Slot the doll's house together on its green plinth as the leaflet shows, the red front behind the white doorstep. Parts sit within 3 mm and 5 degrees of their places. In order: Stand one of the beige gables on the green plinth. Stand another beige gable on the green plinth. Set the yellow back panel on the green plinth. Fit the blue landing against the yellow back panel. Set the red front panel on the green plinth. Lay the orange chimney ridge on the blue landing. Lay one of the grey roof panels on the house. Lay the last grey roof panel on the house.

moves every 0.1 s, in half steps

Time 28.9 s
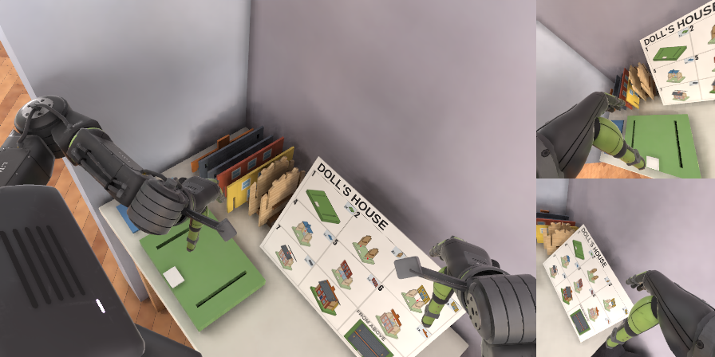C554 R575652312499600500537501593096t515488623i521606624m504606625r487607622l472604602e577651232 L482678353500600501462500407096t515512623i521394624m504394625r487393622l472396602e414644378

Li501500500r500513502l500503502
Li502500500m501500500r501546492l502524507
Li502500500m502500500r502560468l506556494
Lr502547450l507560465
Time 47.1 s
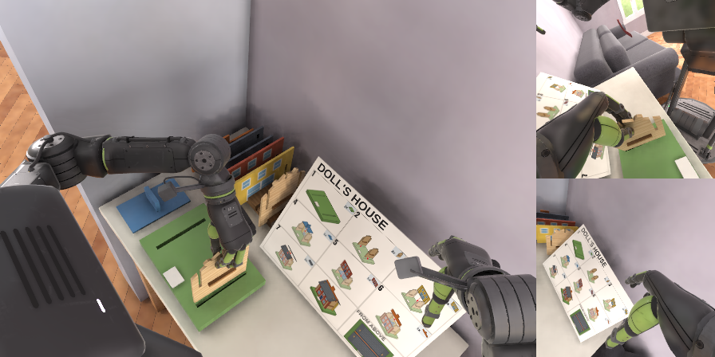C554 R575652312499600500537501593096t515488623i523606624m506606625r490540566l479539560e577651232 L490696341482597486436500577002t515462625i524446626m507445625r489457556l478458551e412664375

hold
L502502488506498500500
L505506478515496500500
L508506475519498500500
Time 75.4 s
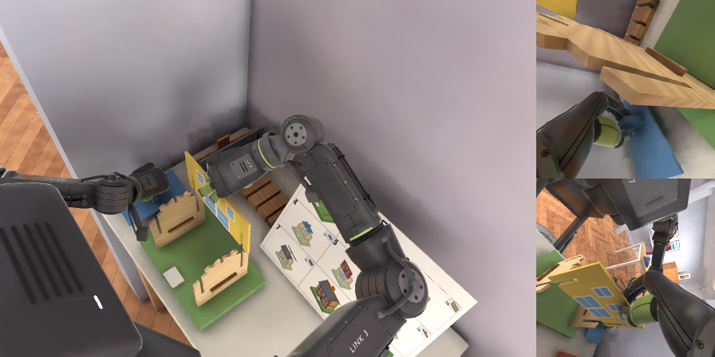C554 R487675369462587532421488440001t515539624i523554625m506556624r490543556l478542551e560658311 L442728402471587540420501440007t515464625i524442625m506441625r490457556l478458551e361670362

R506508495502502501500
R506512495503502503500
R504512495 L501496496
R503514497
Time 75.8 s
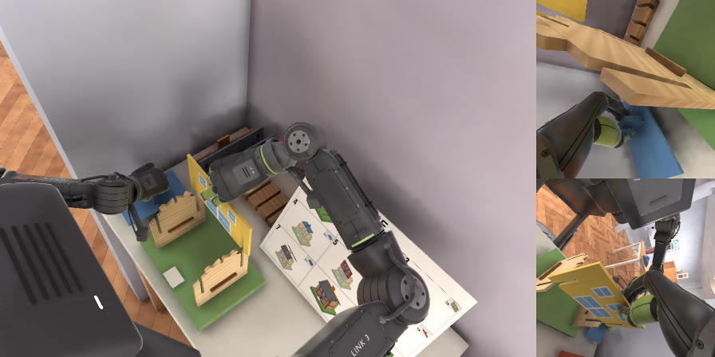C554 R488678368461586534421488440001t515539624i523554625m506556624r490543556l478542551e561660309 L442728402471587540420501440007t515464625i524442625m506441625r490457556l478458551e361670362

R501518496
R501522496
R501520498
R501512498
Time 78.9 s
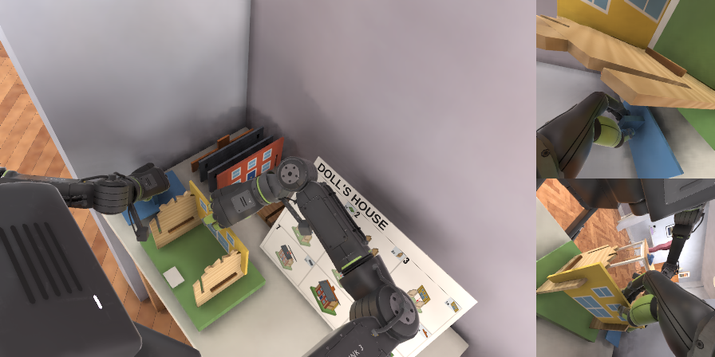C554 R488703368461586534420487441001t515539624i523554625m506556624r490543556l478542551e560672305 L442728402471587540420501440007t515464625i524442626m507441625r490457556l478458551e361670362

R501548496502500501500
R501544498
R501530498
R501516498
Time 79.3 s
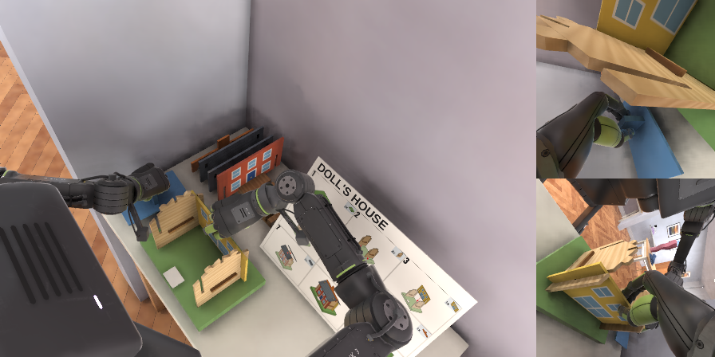C554 R488712368461585534421487441001t515539624i523554625m506556624r490543556l478542551e558677303 L442728402471587540420501440007t515464625i524442626m507441625r490457556l478458551e361670362

R501506498 Li498510496
hold
hold
hold
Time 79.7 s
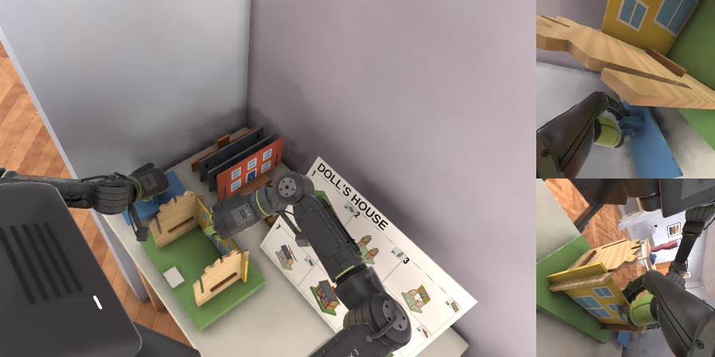C554 R488713368461585534420488441001t515539624i523554625m506556624r490543556l478542551e558677303 L442728402471587540420501440007t515464625i524442625m507441625r490457556l478458551e361670362

hold
Rt501506498i499497499m500498499
R501496498t501500500i500499500m500499500
Rt500498500i500502500m500502500
Rt500496500i500504500m500504500
Rt500494500i500507500m500507500r500499502l500499501
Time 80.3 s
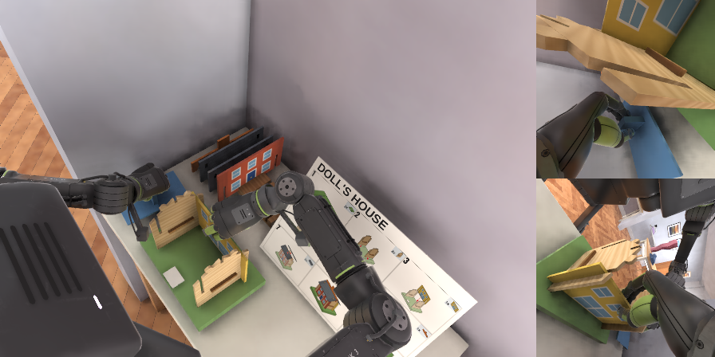C554 R488713368461585534420488441006t515536624i523557625m506558625r490543556l478542551e558677303 L442728402471587540420501440007t515464625i524442625m507441625r490457556l478458551e361670362

Ri500506500m500504500r500496504l501497503
Rr500499505l500499504 Lt504486496
Rm500501500r500499503l501499503
R501494498r500501505l501500505e503492503 L501490498500502500500
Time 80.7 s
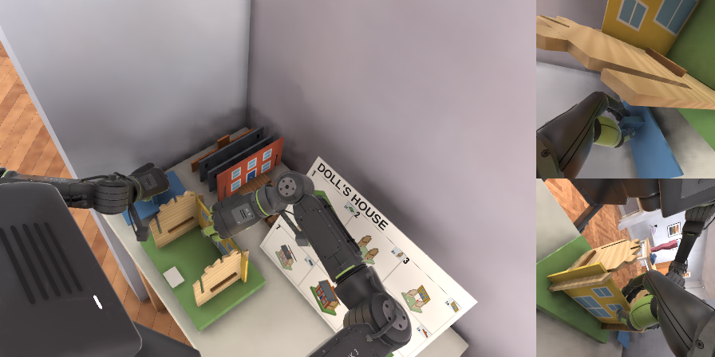C554 R488713368461585534420488441016t515531624i523562625m506563625r490541560l478540554e558677303 L442728402471587540420501440007t515464625i524442625m507441625r490457556l478458551e361670362

R501470496498502499500e507482504 L505450497501516502500
R504446499498506499500l500500504e511474505 L509406497501530504500
R511440504494518500500r500500502 L512388495500534506500
R519448508488530498500r500499501 L512388493500536506500
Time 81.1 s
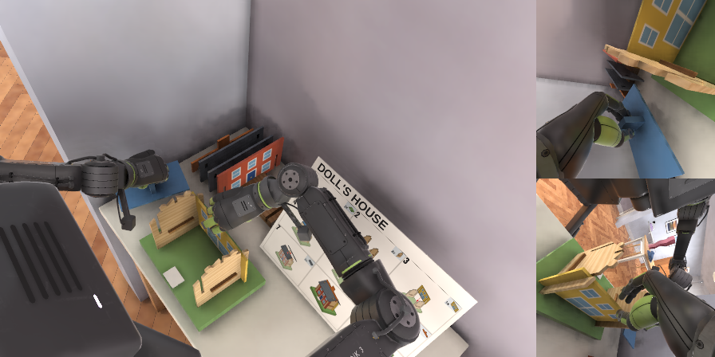C554 R489704368464587534417486447017t515531624i523563625m506563625r490541565l479539559e561672303 L444712402476586545410499456007t516464625i524442625m507441625r490457556l478458551e357661363

R528454513484544497500r500499501 L514388496500536506500e488438507
R535458517480552498500r500499501 L512390495500536506500e490438505
R536462519480556498500 L514394490498536506500
R536462519480556498500 L515404484498538506500i498509497m499504499
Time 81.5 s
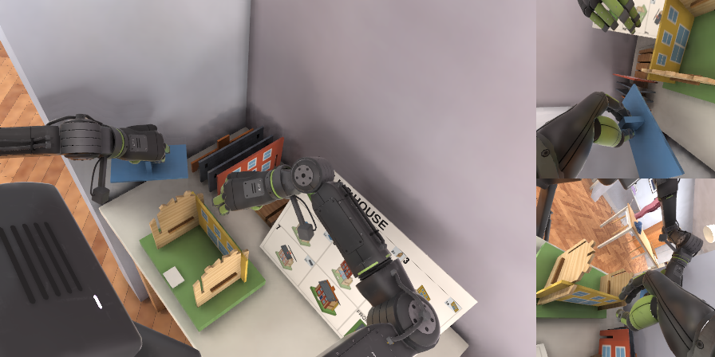C554 R497695372479592532403483483017t515531624i523563625m506563625r490540566l479539560e566666300 L447688400486585551402494483007t516464625i524442625m507441625r490457556l478458551e355648364

R534460519480556498500 L520426470500540506500
R534460519478558497500 L527450454500542506500
R536460519478558497500e513454500 L534474435500546506500
R537462522478558497500 L540490424500546506500
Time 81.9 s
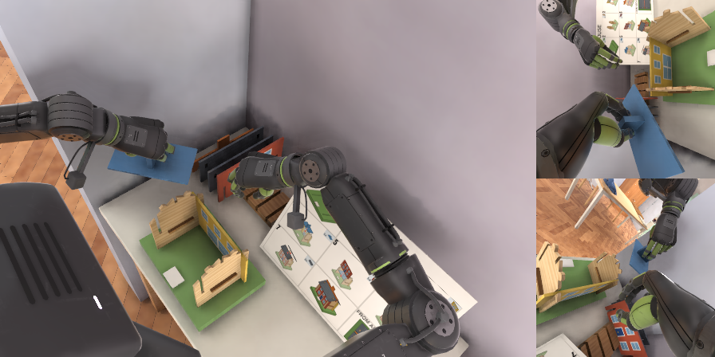C554 R505687377493597523405486528017t515531624i523563625m506563625r490540566l479539560e570657299 L453677391499584554402489515008t516464625i524442626m506441625r490457556l478458551e356643365

R535462521478558497500 L542498419501548509500
R535462521480556496500 L539500420501548509500
R537460522480556496500 L540500418500548508500
R534464519480552498500 L541500421500548508500
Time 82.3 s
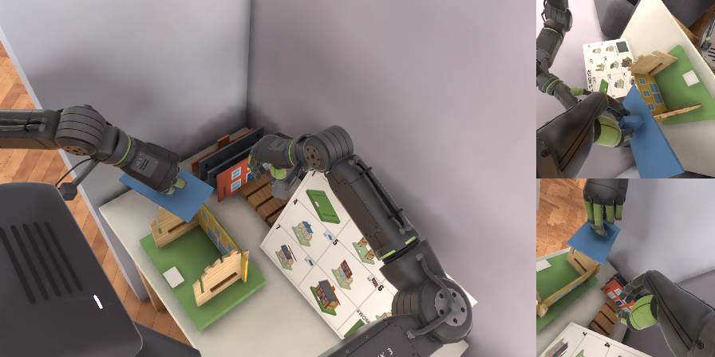C554 R514679382502600508426496567017t515531624i523563625m506563625r490540566l479539560e570648301 L462677373513584552415482550008t516464625i524442626m506441625r490457556l478458551e363643369

R520478510488532498500 L549500423500546506500
R506490502496512499500 L553502428498542506500e568494529
Re499494502 L547506448498532506500
R499498498 L535508467499520504500
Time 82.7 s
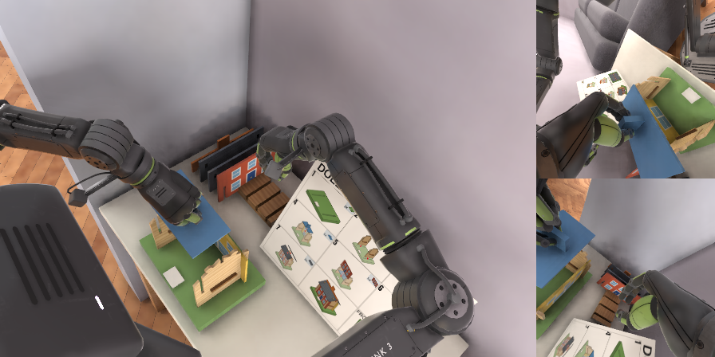C554 R516676383503600501437501578017t515531624i523563625m506563625r490540566l479539560e569645302 L473678359524585546435478573008t516464625i524442626m506441625r490457556l478458551e377642375

L518510482
L502514494500502500500t502486495
L496508499
L498500499501500498500
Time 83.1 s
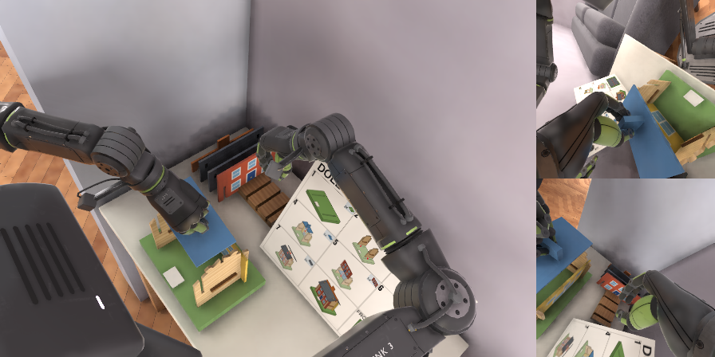C554 R516676383503600501437501577017t515531624i523563625m506563625r490540566l479539560e569645302 L476681357525585545439478576007t515464625i524442626m506441625r490457556l478458551e380643376

L499498498
hold
hold
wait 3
L498498499
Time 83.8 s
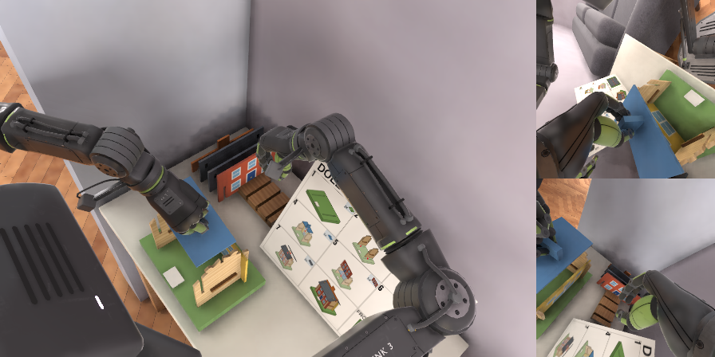C554 R516676383503600501437501577017t515531624i523563625m506563625r490540566l479539560e569645302 L476681357526585545439478576007t515464625i524442626m506441625r490457556l478458551e380644376

hold
hold
hold
L499504498502500501500
L499510498504500501500
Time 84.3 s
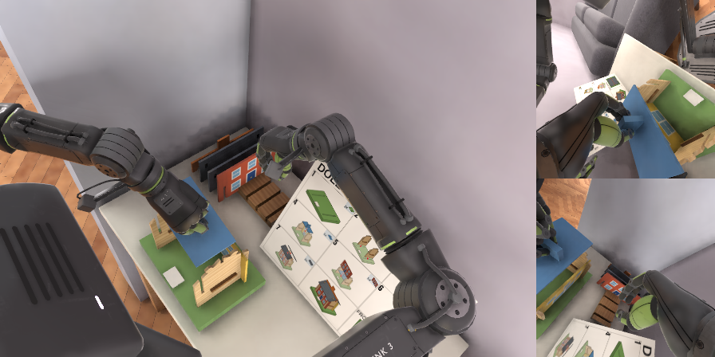C554 R516676383503600501437501577017t515531624i523563625m506563625r490540566l479539560e569645302 L476682357525585546439477576007t515464625i524442626m506441625r490457556l478458551e379644376

L501514496506502502500
L501518498506502502500
L499530498
L499542498
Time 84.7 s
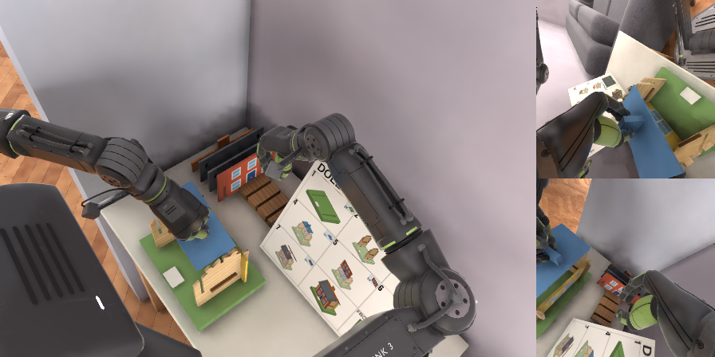C554 R516676383503600501437501577017t515531624i523563625m506563625r490540566l479539560e569645302 L476688357525584548439475575007t515464625i524442626m506441625r490457556l478458551e380646376

L499548498t502487496
L496550499499500498500
L496546501495500494500
R497498497 L495542503490500491500
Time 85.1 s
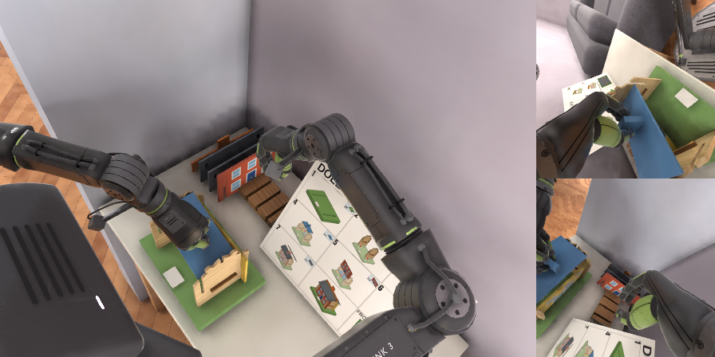C554 R516676383503600501437501577017t515531624i523563625m506563625r490540566l479539560e569645302 L476699357528584546439479576008t515464625i524442626m506441625r490457556l478458551e378653375

L493538504485500489500
L490534505481500486500
L492532506482500484500
L494530506485500487500
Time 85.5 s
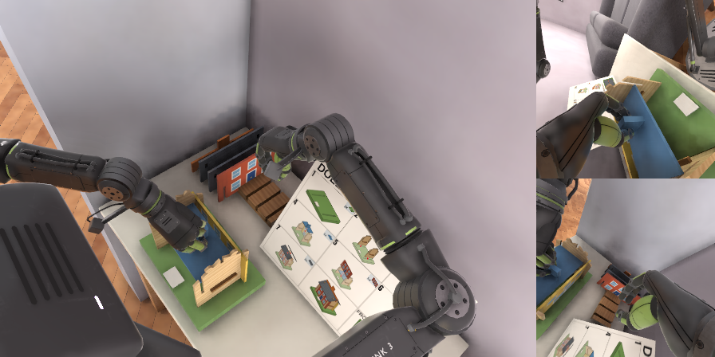C554 R516676383503600502437501577017t515531624i523563625m506563625r490540566l479539560e569645302 L475706358535587535437494578008t515464625i524442626m506441625r490457556l478458551e370660370

L495528503490500491500
L498526499
L501524498498500499500
L501520498
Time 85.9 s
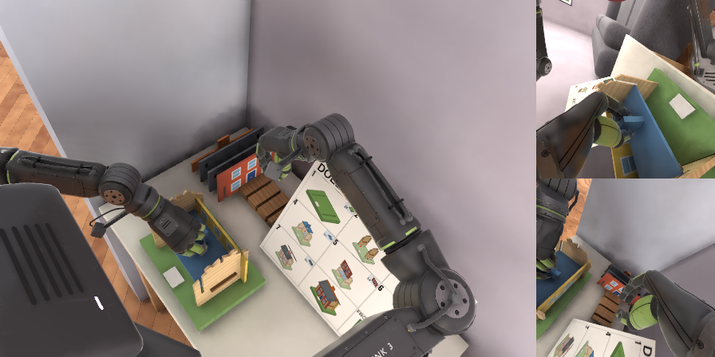C554 R516676383503600501437501577017t515531624i523563625m506563625r490540566l479539560e569645302 L475713359539587531437501578008t515464625i524442626m506441626r490457556l478458551e368663368

L499510498
L499502498
hold
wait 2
L502500501501500498500
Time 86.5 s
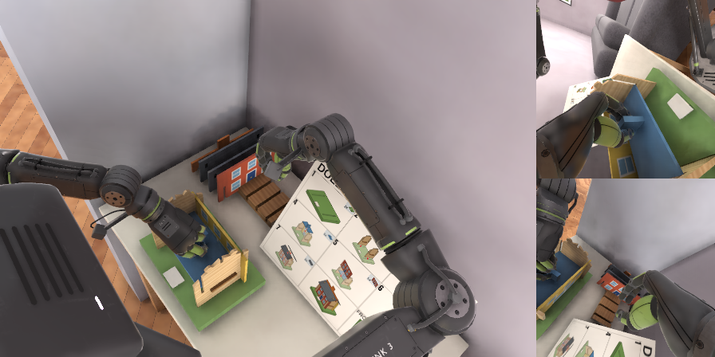C554 R516676383503600501437501577017t515531624i523563625m506563625r490540566l479539560e569645302 L475714359539587531437501578007t515464625i524442626m506441626r490457556l478458551e368664368

L505504504499500498500
L507506504497500495500
L506504502
L502502501
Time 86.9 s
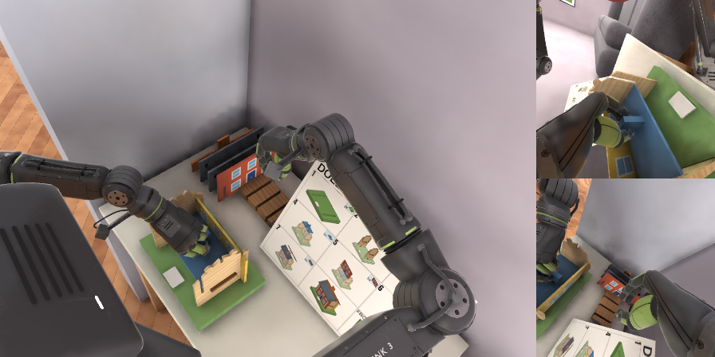C554 R516676383503600501437501577017t515531624i523563625m506563625r490540566l479539560e569645302 L476715360541586530437503578008t515464625i524442625m506441626r490457556l478458551e368665368

L501502498
L499504498
L499504498
hold
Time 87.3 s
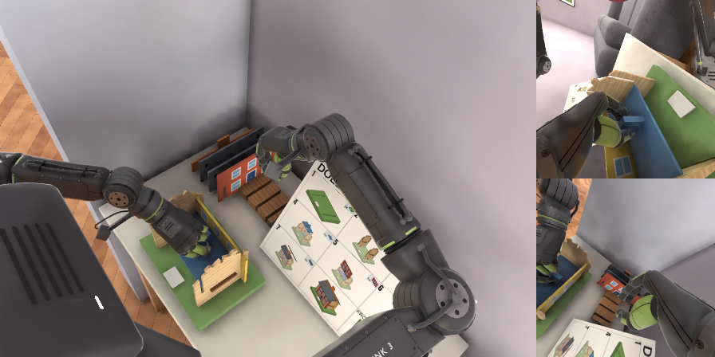C554 R516676383503600501437501577017t515531624i523563625m506563625r490540566l479539560e569645302 L476716360541586530437503578007t515464625i524442625m506441626r490457556l478458551e368666368

hold
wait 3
L499500498
L499500496500498500500
hold
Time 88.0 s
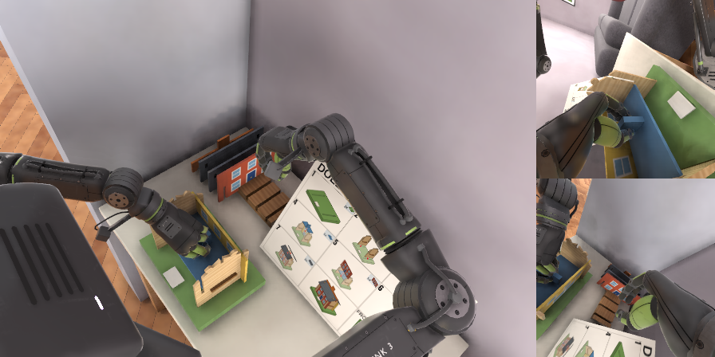C554 R516676383503600501437501577017t515531624i523563625m506563625r490540566l479539560e569645302 L476716359541586530437503577007t515464625i524442625m506441626r490457556l478458551e368666368

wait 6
Lt501493498i499505498m500502499
Lt501500500i500501500m500501500
L501498498t500502500i500498500m500498500
Lt500504500i500496500m500495500
Lt500511500i500489500m500489500r500501502l500501501
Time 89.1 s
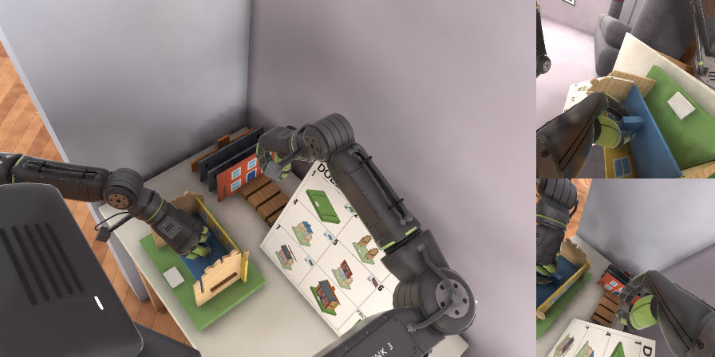C554 R516676383503600501437501577017t515531624i523563625m506563625r490540566l479539560e569645302 L476717359541586530437503577012t514467625i524440625m506438626r490457556l478458551e369666368

Lt501510499i500490500m500492500r501503503l501503503
Lt501506499i500494500r500502506l500501504
Lr500501504l500501503
R496502505 L499492498r500500503l500499504
